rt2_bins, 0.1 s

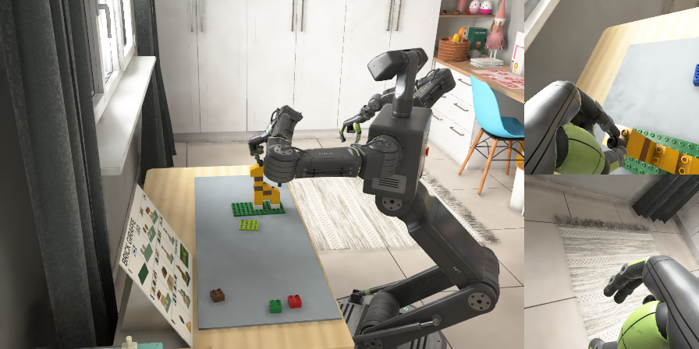R 300 -557 90, 0 2 -100, 97 -24 0, 50, tips 15 14 124, 24 79 125, 6 79 126, -10 40 66, -21 39 60. L 471 103 205, 5 -1 -100, -97 23 -5, 3, tips 15 -34 124, 16 -59 125, 7 -45 63, -10 -43 56, -22 -41 51. Base. Camera -180 1697 911, 34 -85 -40, -92 -38 1

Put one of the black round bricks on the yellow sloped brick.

0 128 128 128 128 128 128 124 128 128 128 128 128 128 128 128 128 128 128 128 128 128 128 129 129 129 128 128 128 238 128 130 128 128 126 128 128 128 128 128 128 128 128 128 128 128 128 128
